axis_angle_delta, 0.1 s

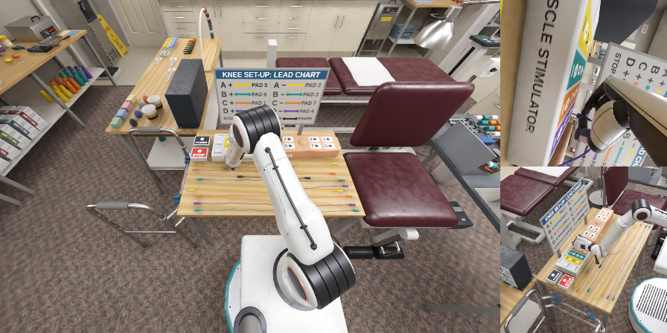R 774 112 95, 48 -79 -39, 87 50 6, 0, tips 26 54 154, 26 80 156, 9 64 89, -14 61 79, -31 60 72. Base. Head 0 54. Camera 15 158 863, 58 0 -81, 0 -100 0

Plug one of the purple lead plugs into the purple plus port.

position: 0.0 0.0 0.3; rotation: -0.87 0.10 -0.49 0.1; gripper: 0.1; thumb: 0.1 1.2 -0.6; index: 0.1 -1.0 -0.5; middle: 0.0 0.0 -0.2; ring: -0.1 0.0 0.0; little: 0.0 0.0 0.0
